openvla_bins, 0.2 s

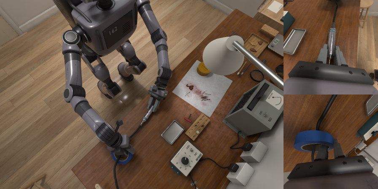R -61 278 803, 41 60 69, 91 -31 -28, 22. L 59 78 932, -31 91 28, -78 -41 47, 25. Camera 913, 1 -39 -92

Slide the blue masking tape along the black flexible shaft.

117 146 126 106 114 128 0 127 129 129 128 128 128 0
